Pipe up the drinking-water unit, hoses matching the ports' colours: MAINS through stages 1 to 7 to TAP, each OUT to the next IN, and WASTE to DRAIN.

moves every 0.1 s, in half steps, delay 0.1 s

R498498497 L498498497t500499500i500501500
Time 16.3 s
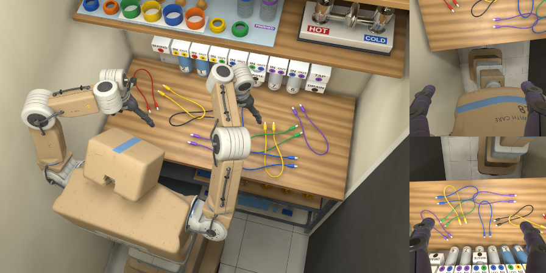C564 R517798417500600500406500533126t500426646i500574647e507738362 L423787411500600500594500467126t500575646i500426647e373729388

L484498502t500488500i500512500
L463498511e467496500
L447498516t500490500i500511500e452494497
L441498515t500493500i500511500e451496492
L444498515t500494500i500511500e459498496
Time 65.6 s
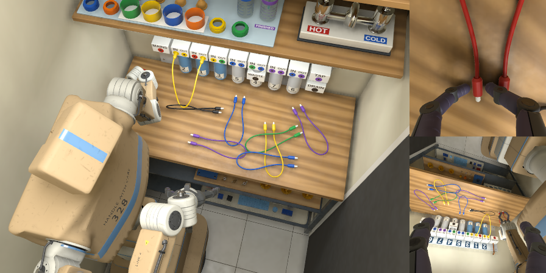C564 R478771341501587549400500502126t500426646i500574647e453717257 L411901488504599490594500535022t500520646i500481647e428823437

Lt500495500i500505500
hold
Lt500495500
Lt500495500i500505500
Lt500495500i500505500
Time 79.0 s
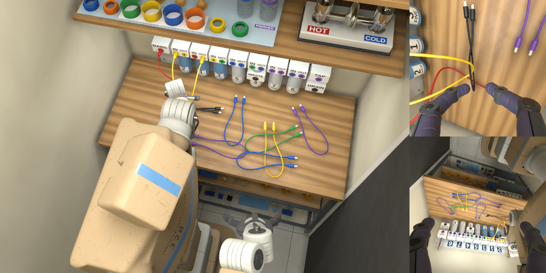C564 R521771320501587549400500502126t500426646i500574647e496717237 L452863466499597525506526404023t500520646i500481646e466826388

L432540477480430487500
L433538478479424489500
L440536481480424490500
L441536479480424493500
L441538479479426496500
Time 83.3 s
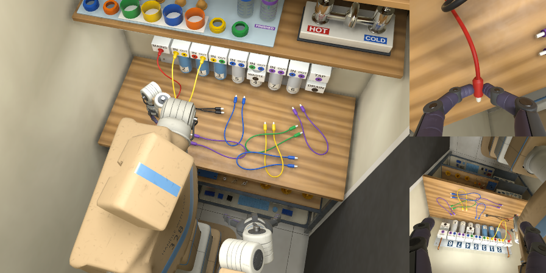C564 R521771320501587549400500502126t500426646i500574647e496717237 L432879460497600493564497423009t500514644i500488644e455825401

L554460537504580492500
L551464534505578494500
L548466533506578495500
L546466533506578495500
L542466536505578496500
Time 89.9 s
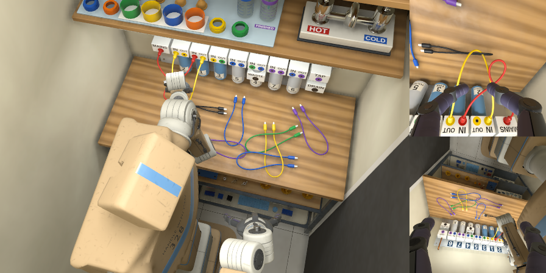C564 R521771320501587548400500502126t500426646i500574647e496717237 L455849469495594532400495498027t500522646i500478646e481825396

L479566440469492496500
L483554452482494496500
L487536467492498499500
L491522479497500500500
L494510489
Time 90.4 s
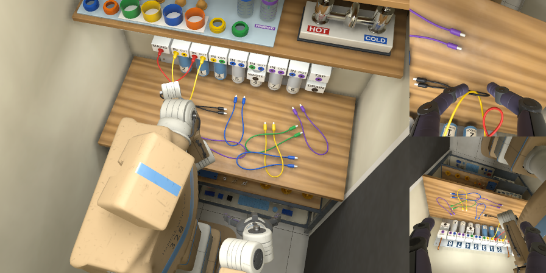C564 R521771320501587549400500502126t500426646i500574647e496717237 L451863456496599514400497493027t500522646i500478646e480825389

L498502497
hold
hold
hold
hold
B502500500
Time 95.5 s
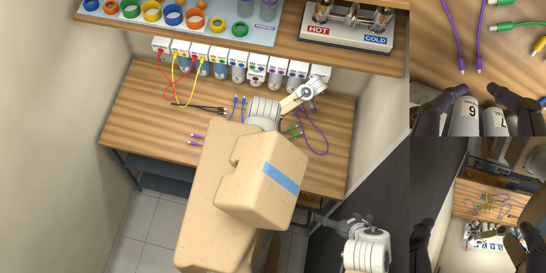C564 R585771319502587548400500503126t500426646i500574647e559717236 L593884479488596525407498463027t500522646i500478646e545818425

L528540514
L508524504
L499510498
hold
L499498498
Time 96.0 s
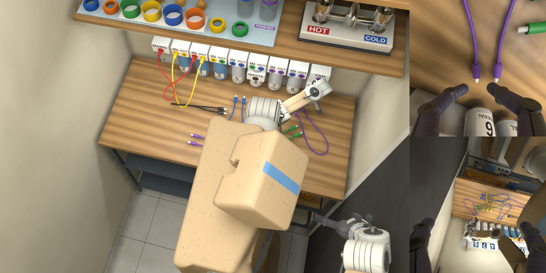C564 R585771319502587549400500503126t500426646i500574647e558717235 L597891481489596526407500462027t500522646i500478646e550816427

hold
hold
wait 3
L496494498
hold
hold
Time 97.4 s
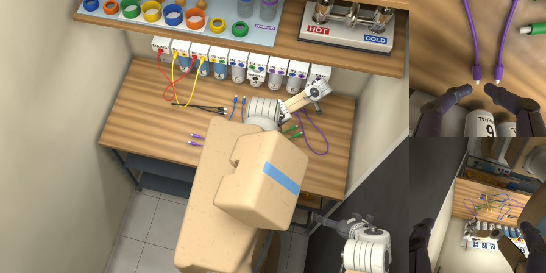C564 R585771319502587549400500503126t500426646i500574647e559717236 L597894482490596526407500462007t500513643i500490643e552816427

L498532497t500507503i500490504
L498528497
L496522498
L497512500t500503501
L497504500
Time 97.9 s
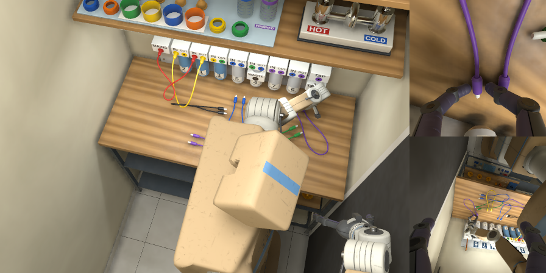C564 R585771319502587549400500503126t500426646i500574647e559717236 L597901482490596525407500462022t500520646i500481646e556814428

hold
hold
hold
L498500494t500496500i500504500
L500500493
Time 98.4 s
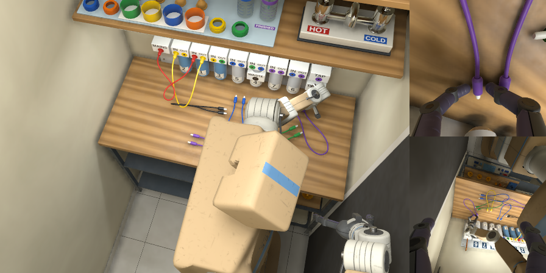C564 R585771319501587549400500503126t500426646i500574647e559717236 L597901481490596525407500462021t500520646i500482646e556813428

Lt500495500i500504500
L498500494t500495500i500504500
Li500504500
Lt500495500i500505500
Lt500495498i500507497
Lt500485493i500521490
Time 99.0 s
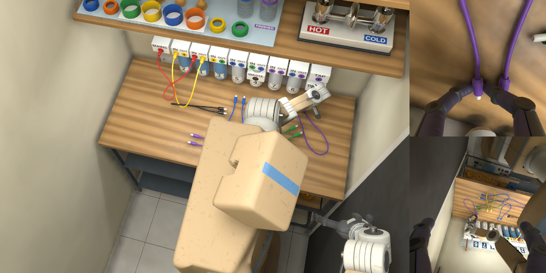C564 R585771319501587549400500503126t500426646i500574647e559717236 L597901481490596525407500462012t500515646i500486647e556813428

Lt500477488i500532481
L498498497t500476487i500533479
L496488491i500534480
L490474480499500498500t500476488
L486452455498504494500t500482491i500526486
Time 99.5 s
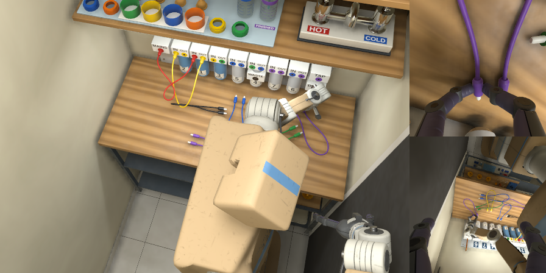C564 R585771319501587548400500503126t500426646i500574647e559717236 L597899479490596525407500462009t500513645i500488646e553816426

L484438429496510491500t500486494i500521490
L495440405492518486500t500484493i500524488
L516452392488524481500t500481491i500528485
L535462388487528477500t500478489i500531482
L543470389489528476500t500476488i500534480
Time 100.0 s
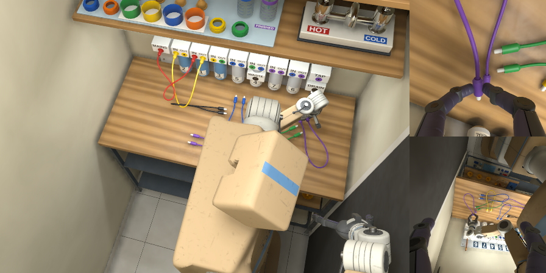C564 R585771319501587549400500503126t500426646i500574647e559717236 L601886453510598517403514480009t500513645i500488646e538825408

L546472389490528477500
L542472397493524480500
L537476411496516485500
L531480428497508490500
L519486450t500479489i500531482
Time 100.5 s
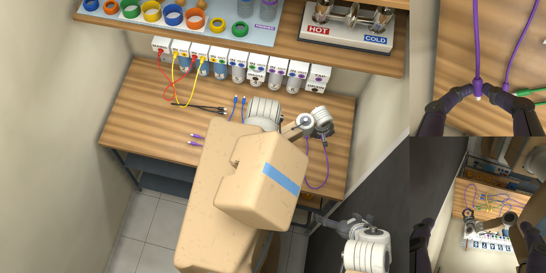C564 R585771319501587548400500503126t500426646i500574647e559717236 L612880430526596510404526494008t500513645i500488646e535826395

L513490467499502498500t500480490i500529484
L505494486t500486494i500521490
Lt500490496i500516493
hold
hold
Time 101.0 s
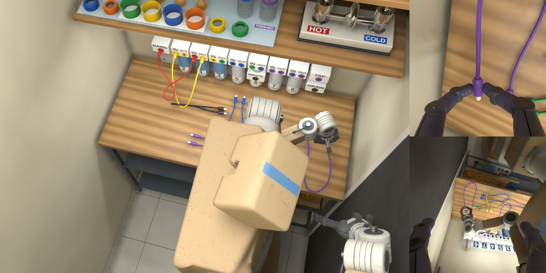C564 R585771319501587548400500503126t500426646i500574647e559717236 L613880427526596510404526495010t500514646i500488646e535826396

L498496497
L491494502
L481490512
L463480528500502500500
L444468545501504502500
L427462559504506505500
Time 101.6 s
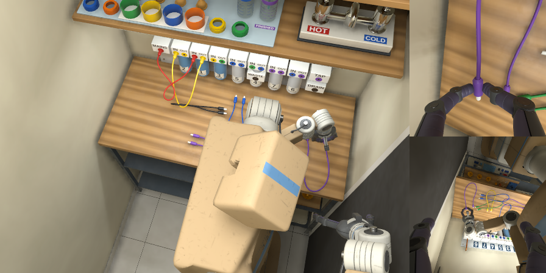C564 R585771319501587548400500503126t500426646i500574647e559717236 L608877431526596510404526496010t500514646i500488646e534826390

L417458569506508508500t500486494i500519491
L412454573510510510500t500484493i500523489
L410454574511512511500t500482491i500526486
L410454577510512513500t500479490i500529484
L408452578510514513500t500477488i500532481
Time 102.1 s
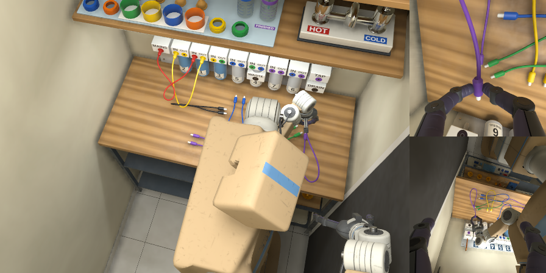C564 R585771319501587549400500503126t500426646i500574647e559717236 L587867449520597514402519506009t500514645i500488646e540826386

L410452577511514514500t500476487i500534479
L410454574511514514500
L410452577508514514500
L410450579508512514500
L425456583507510512500
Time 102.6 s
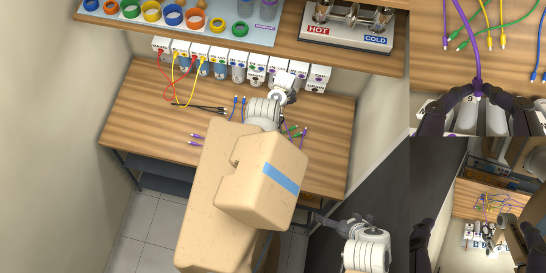C564 R585771319502587549400500503126t500426646i500574647e559717236 L563856469512597519402508520008t500513645i500488646e544825399

L445464593507510510500
L471478593506508508500
L492496582
R498498497 L505510559
L507514535
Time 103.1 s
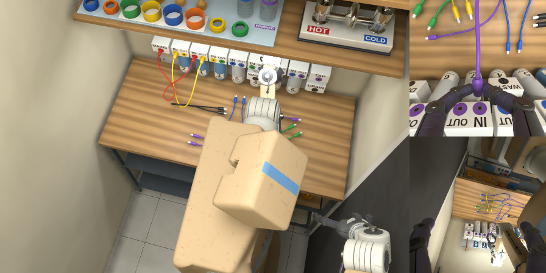C564 R585771319502587549400500503126t500426646i500574647e559717236 L554851492507597522404501526008t500513645i500488646e542821418

L502508516
L499502506t500479489i500531482
Lt500485493i500523489
Lt500490496i500516493
hold
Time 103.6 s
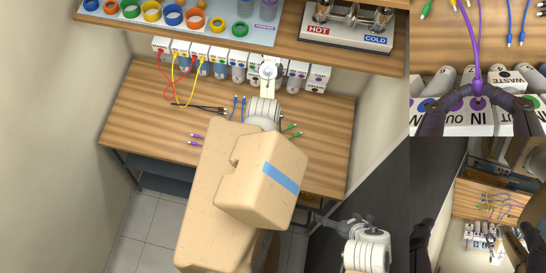C564 R585771319501587549400500503126t500426646i500574647e559717236 L555853495506597523403500526009t500513645i500488646e542821420

hold
hold
L500494503492502503500t500484492i500523488
L502492506486502505500t500482491i500526486
L503492510490500503500t500481491i500527486
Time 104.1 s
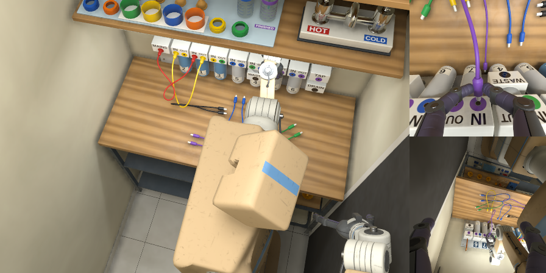C564 R585771319502587549400500503126t500426646i500574647e559717236 L556853496505598520404500527009t500514645i500488646e542820423

L501494512
L501496512
L501496512500500500500
L501496514
L502496519t500477488i500533481
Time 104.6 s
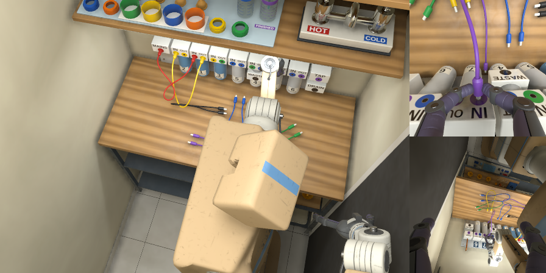C564 R585771319502587549400500503126t500426646i500574647e559717236 L556853498504599516404500527009t500513645i500488646e542818427

L504496522t500474485i500537476
L504496522t500470482i500542471
L505496524t500467479i500545465
L505498526t500465476i500549460
L505498526t500463474i500550457
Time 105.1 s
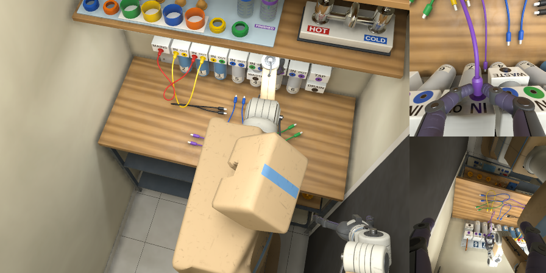C564 R585771318502587549400500503126t500426646i500574647e559717236 L557852500504599514404500526008t500512645i500488646e542816430

hold
L502498516
L500496507
L498496497
L497496492
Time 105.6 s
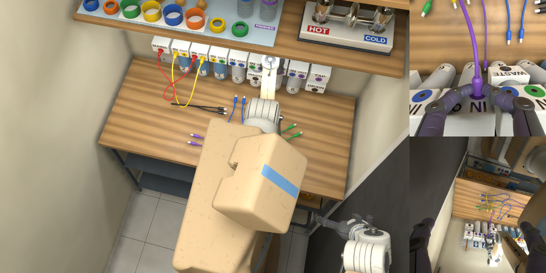C564 R585771319501587548400500503126t500426646i500574647e559717236 L557853501504599515404500526007t500512644i500488646e542817429

L497496492
hold
Lt500468479i500546464
Lt500470481i500543468
Lt500467478i500547463
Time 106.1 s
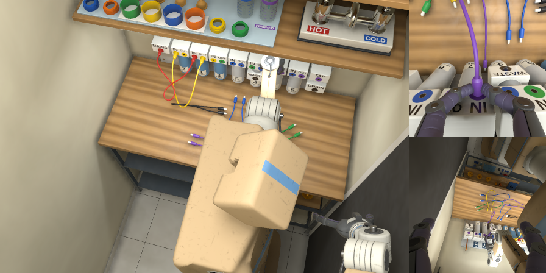C564 R585771319501587548400500503126t500426646i500574647e559717235 L557853501504599516404500526008t500512645i500488646e542817428

Lt500464475i500550458
Lt500473484i500540473
Lt500492497i500513495
L498496497t500501500i500499500
L498494497t500503500i500497500
L496496495t500505500i500494500
L493502485t500509500i500491500
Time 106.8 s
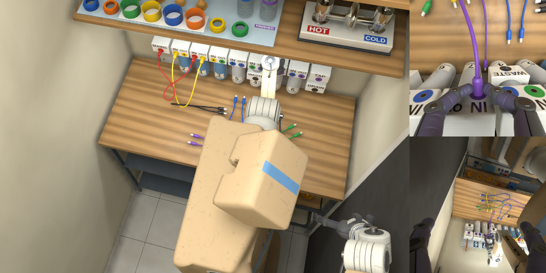C564 R585771319501587549400500503126t500426646i500574647e559717235 L557852500504599516404500527015t500516645i500484646e542817428

L489512473502500499500
L488528464506500498500t500504500i500496500
L487538460508500497500
L490534470t500500501
L492524483
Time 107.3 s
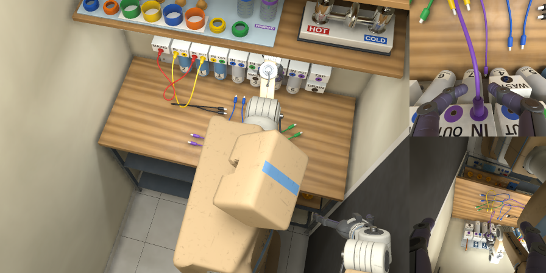C564 R585771319501587548400500503126t500426646i500574647e559717236 L555859493506598520404500527029t500523645i500477646e541822417

L495510494
L497502500
L497498500
hold
Lt500495500i500504500
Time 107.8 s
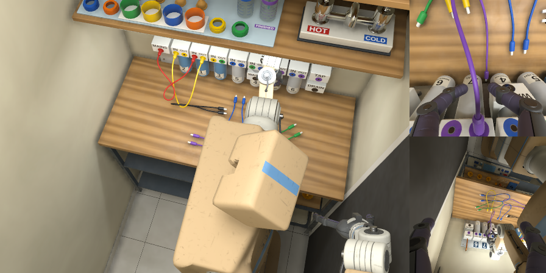C564 R585771319502587548400500503126t500426646i500574647e559717236 L554862492506598520404500527029t500523646i500477646e540822416

hold
Lt500494500i500504500
Lt500495500i500504500
Lt500495500i500504500
Lt500495500i500504500
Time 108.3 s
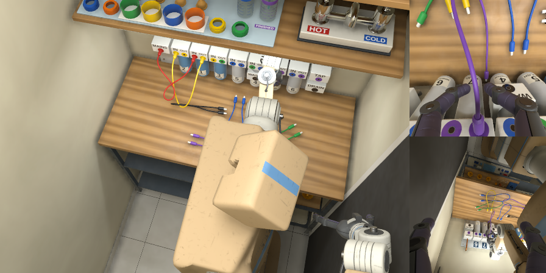C564 R585771319501587549400500503126t500426646i500574647e559717236 L554862492506598520404500527016t500516646i500483646e540822416

Lt500495500i500504500
Lt500495500i500504500
Lt500495500i500504500
Lt500495500i500504500
Lt500496500i500504500
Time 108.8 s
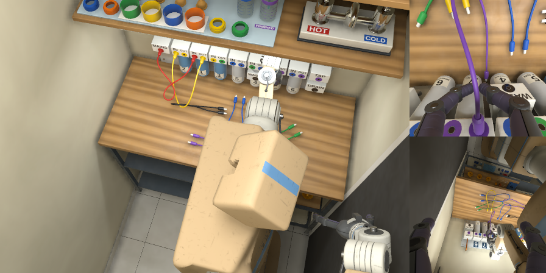C564 R585771319501587549400500503126t500426646i500574647e559717236 L554862492506598520404500527003t500508646i500488646e540822416

Li500504500
L498494497i500505500
L500484490i500505500
L506472475502500499500t500497498i500504498
L524464449503496498500t500495498i500506497
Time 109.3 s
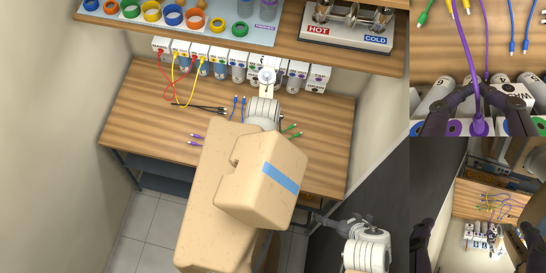C564 R585771319501587548400500503126t500426646i500574647e559717236 L555859490506598520404500527000t500506647i500492647e541823415

L543466424506490495500t500494498
L561476408507486492500t500491497i500508497
L572488397506484488500
L577500396502482486500
L577508396496480485500
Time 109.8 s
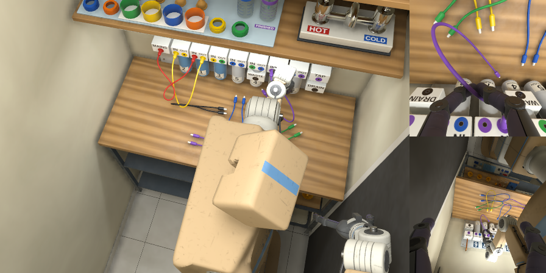C564 R585771319501587548400500503126t500426646i500574647e559717236 L572855467510596527401506514000t500504647i500492647e537826397

L572518400486478488500i500509496
L566530402478478491500
L560544404473478498500
L554558406474478505500
L547568413476480511500
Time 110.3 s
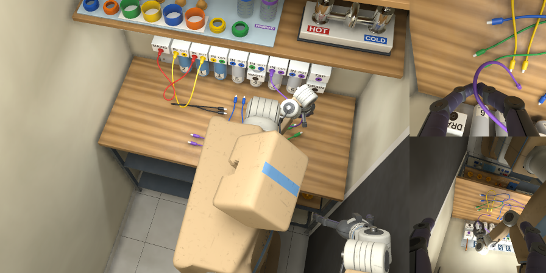C564 R585771319502587548400500503126t500426646i500574647e559717236 L587863444510598514401511494000t500504647i500493647e534826392

L542572420477484513500
L536566429483490511500
L529554445490494507500
L514538466
L505522481
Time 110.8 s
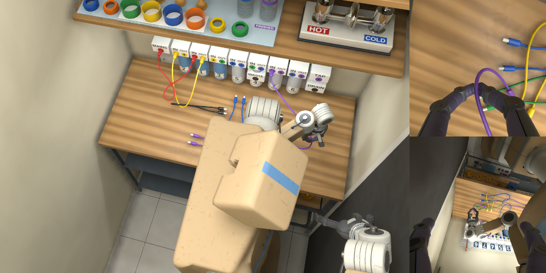C564 R585771319501587549400500503126t500426646i500574647e559717236 L597880426499600501401499483000t500504647i500493646e537826395

L501508492
L499500496499500498500
hold
hold
hold
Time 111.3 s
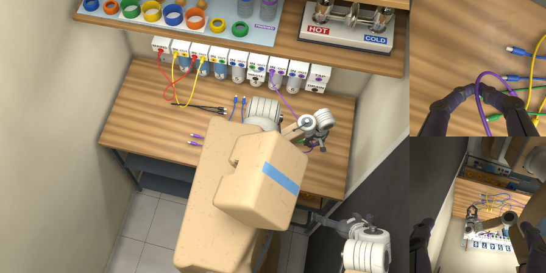C564 R585771319502587548400500503126t500426646i500574647e559717236 L597882424499600500402499483000t500504647i500492647e537826394

hold
Lt500494497i500507497
Lt500513503i500489503
Lt500545505i500458505
Lt500558501i500440500
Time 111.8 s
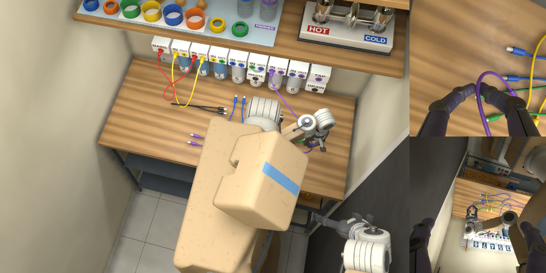C564 R585771319501587548400500503126t500426646i500574647e559717236 L598882424500600500402500483025t500521651i500480650e537826394

Lt500555493i500450496
Lt500538488
Lt500524489
Lt500507497
Lt500493504
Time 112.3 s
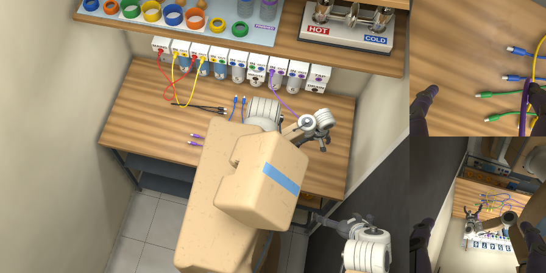C564 R585771319502587548400500503126t500426646i500574647e559717236 L598882424500600500401500483126t500583640i500430647e537826394

Lt500489506
Lt500491504
Lt500495502
L497498500t500497501
L495496504t500498501
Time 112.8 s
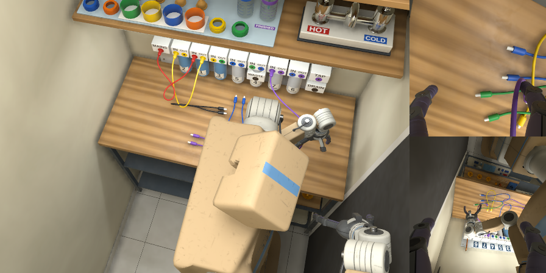C564 R585771319501587548400500503126t500426646i500574647e559717236 L598882425500600500401500483124t500571646i500430646e537826394

L495496506
L491492512
L489488516t500501499
L488482517502500499500
L488476514503500498500
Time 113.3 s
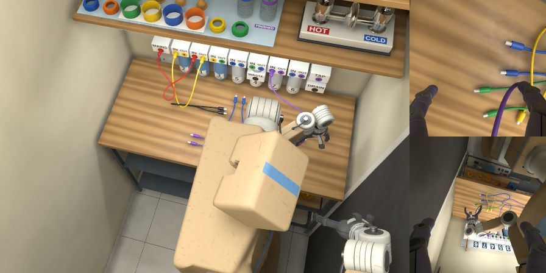C564 R585771319501587549400500503126t500426646i500574647e559717236 L596880428500600500402500483124t500571646i500430646e537826394

L489472511505500494500
L492470509507500492500
L494470505508500491500
L495470504508500491500
L494470502508500491500
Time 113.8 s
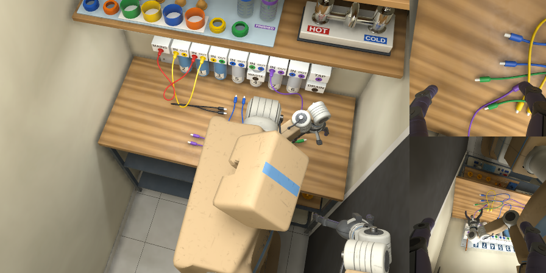C564 R585771319501587549400500503126t500426646i500574647e559717236 L595873431507600506402508483124t500571646i500430646e534826392

L494470502507500492500
L496470501
L496470501502500499500
L497474500
L499478498
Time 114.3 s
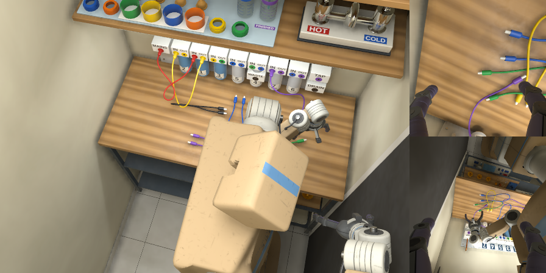C564 R585771319501587549400500503126t500426646i500574647e559717236 L594866431510599510402512483124t500571646i500430646e533826391

L499486498
L497490500
hold
hold
L499496498t500499500i500502500
Lt500487500i500512500
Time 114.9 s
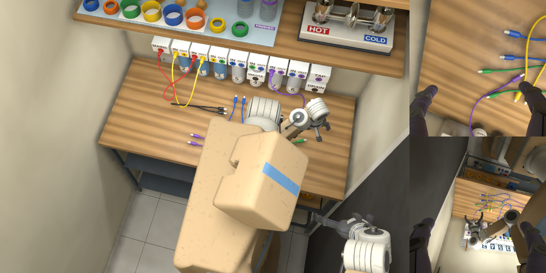C564 R585771319501587548400500503126t500426646i500574647e559717236 L594865431510599510402512483124t500571646i500431646e533826391

Li500512500
Lt500490500i500512500
Lt500494500i500512500
Lt500496500i500512500
Lt500495500i500512500
